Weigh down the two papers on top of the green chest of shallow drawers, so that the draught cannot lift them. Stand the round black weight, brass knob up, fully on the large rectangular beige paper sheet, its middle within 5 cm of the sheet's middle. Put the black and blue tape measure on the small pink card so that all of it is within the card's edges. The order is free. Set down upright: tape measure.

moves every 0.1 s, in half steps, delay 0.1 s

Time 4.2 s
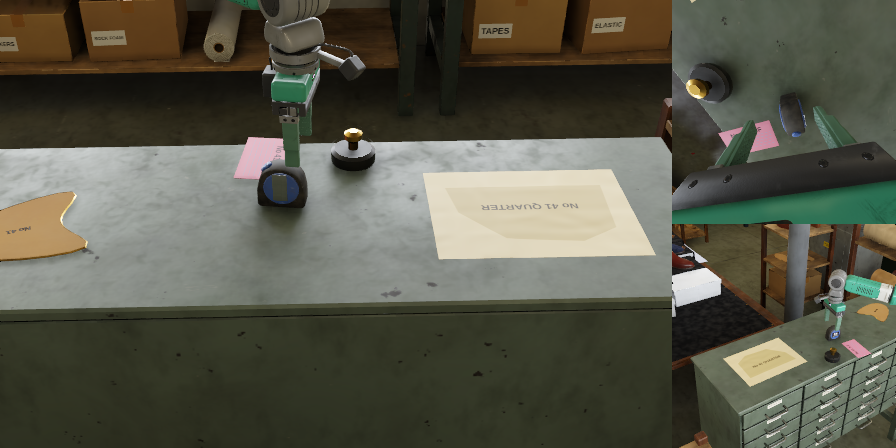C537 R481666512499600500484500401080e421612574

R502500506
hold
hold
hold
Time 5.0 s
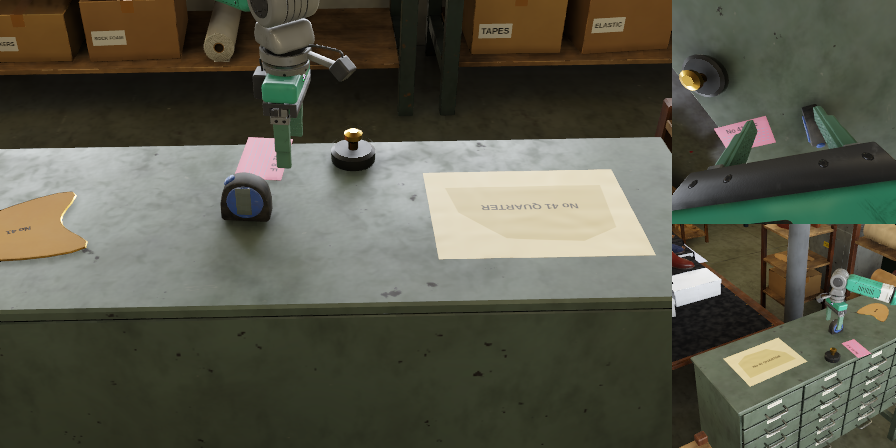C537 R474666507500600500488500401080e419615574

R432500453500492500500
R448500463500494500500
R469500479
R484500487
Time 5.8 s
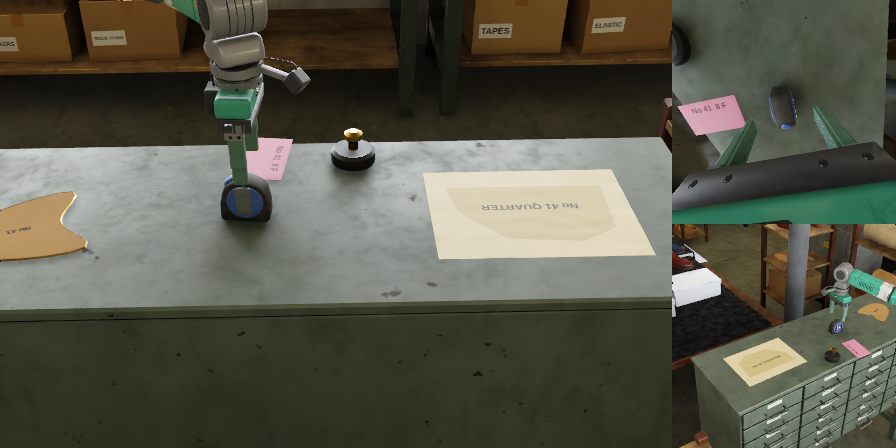C537 R462666499501600500492500400080e417618572

R488554502
R487558503501498502500
R494542502500496500500
R498534501e490510501
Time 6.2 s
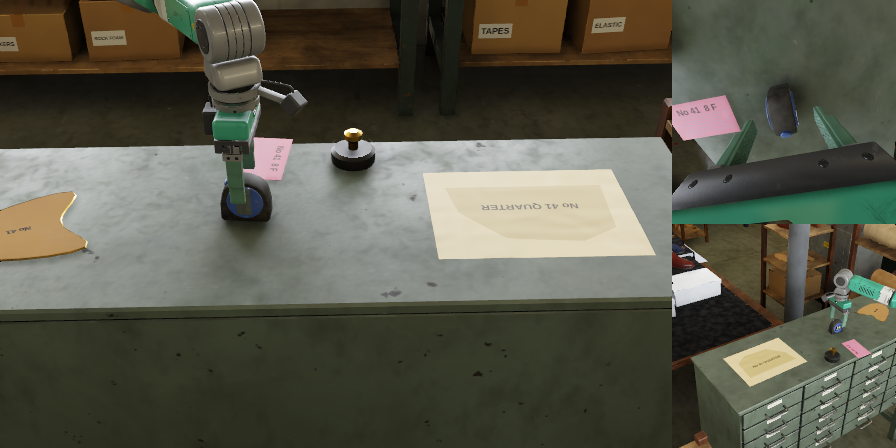C537 R460676499500600501494501400080e414623572

R497532500e494506500
R500528500
R500526500
R500516500
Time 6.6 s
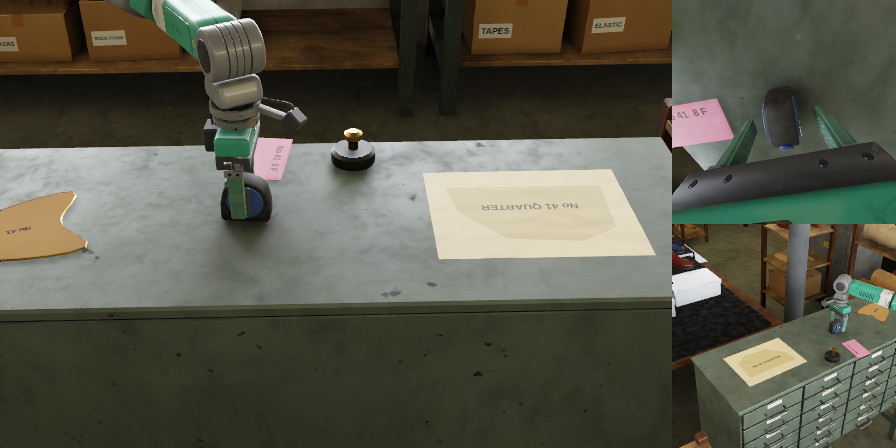C537 R460682499500600500495500400080e413624572

hold
hold
R500500500500500500460
R500500500500500500460
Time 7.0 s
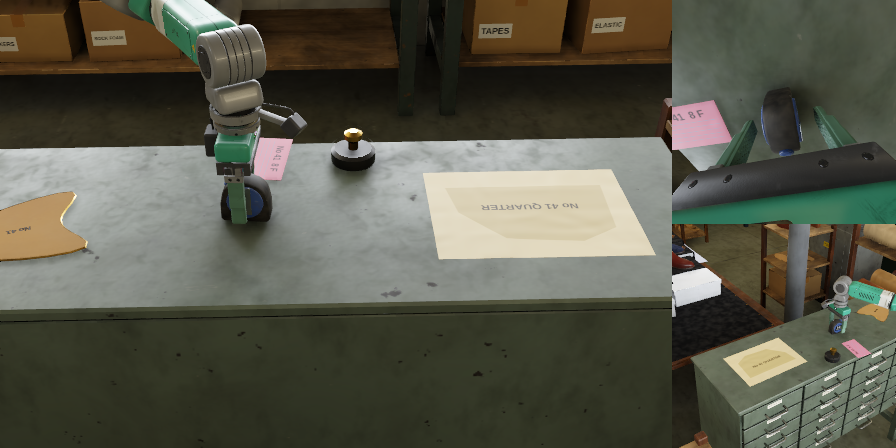C537 R460682499500600500495500400079e412624572

R500500500500500500460
R500500500500500500463
hold
hold
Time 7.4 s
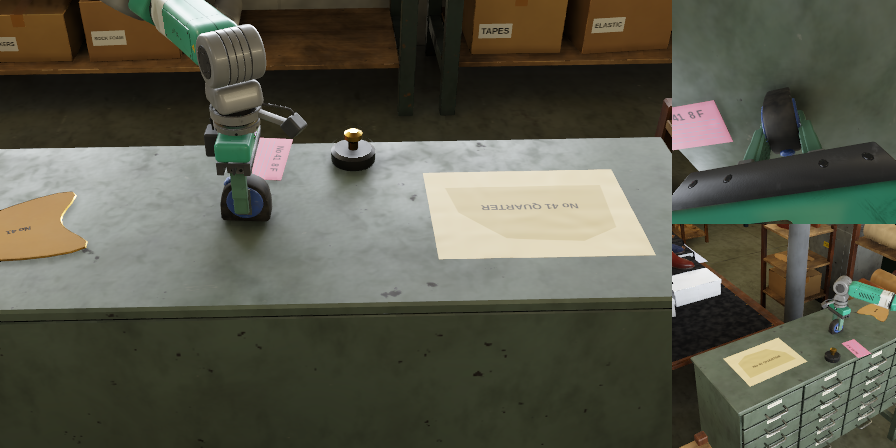C537 R460682499500600500495500400032e412624572

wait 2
R500494500
R500486500
R501478502500496500500
R501474502500488500500
R502468506500476500500
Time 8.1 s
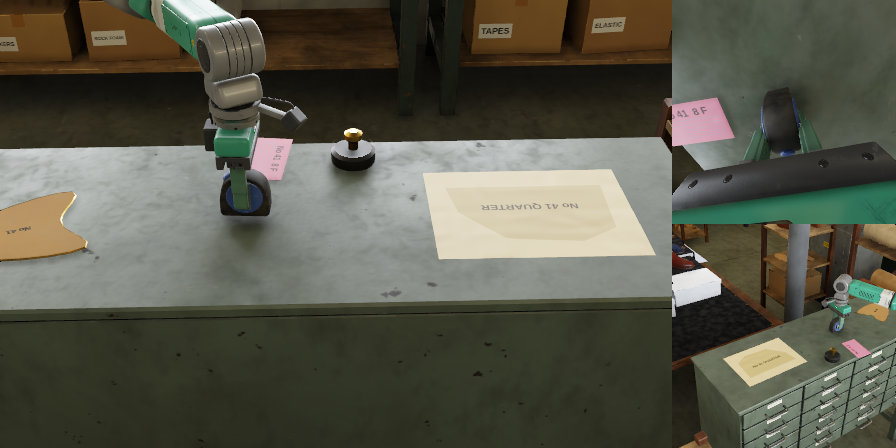C537 R460680500500600500497500400032e413624572

R502464512500466500500
R503462519500462500500e492498509
R503466526500462500500e497484518
R507470533500462500500e496474527
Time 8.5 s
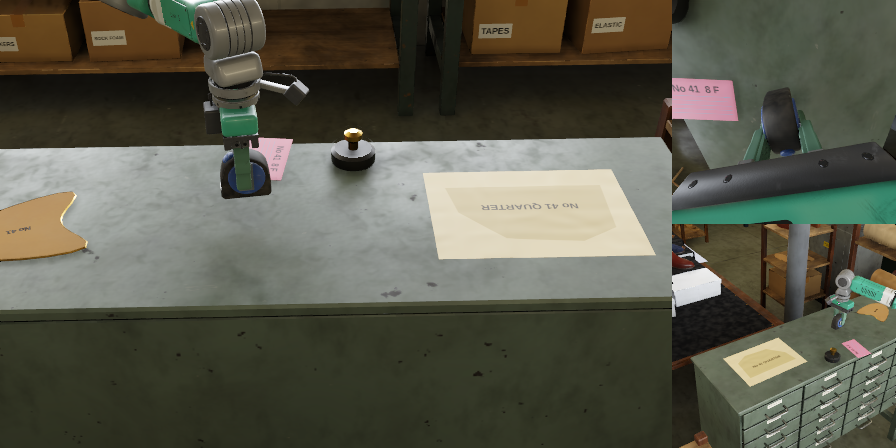C537 R460673502500600500520500402032e411624572

R505476537500460500500e491478526
R507482539500460500500e488478526
R506488542500460500500e488476526
R509492545500462500500e482482525
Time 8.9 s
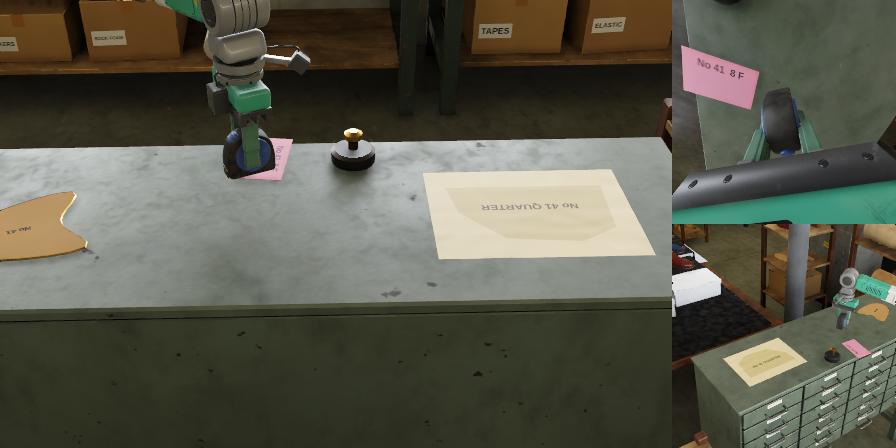C537 R461668510500600500547500412032e410620578

R506494545500462500500e476496521
R505496543500460500500e472506513
R506498545500460500500e471510512
R508500543500462500500e472510510
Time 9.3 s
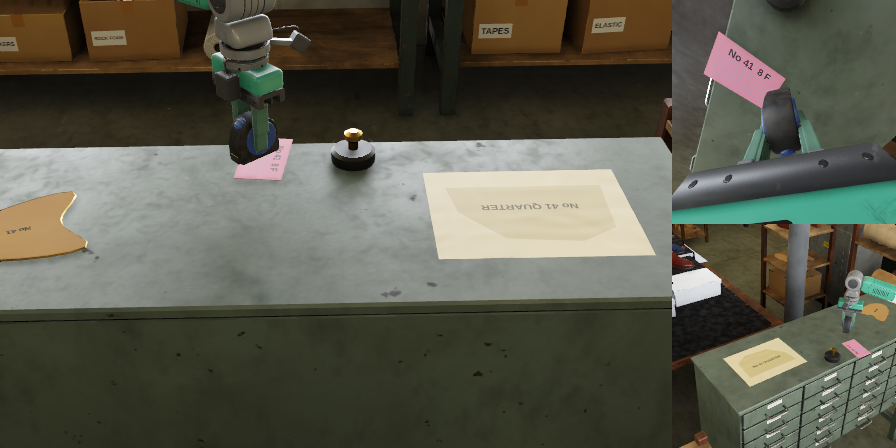C537 R463668520500600500572500430032e404619582

R508502543500462500500e474510509
R506502542500460500500e475506508
R505502540500460500500e480494514
R505500537502460499500e487482519
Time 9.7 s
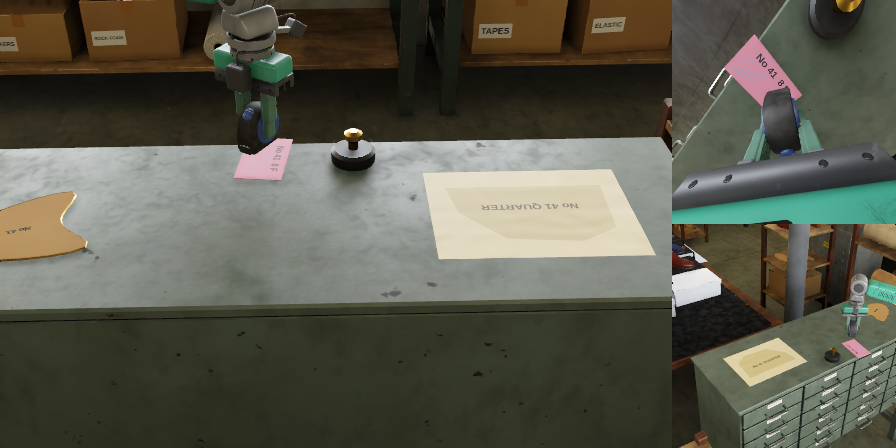C537 R464668528500600499588500453032e398620584

R506500535502462499500e489486515
R506500529500462500500e487500506
R504500523500462500500e486510499
R503500519500468500500e489510499
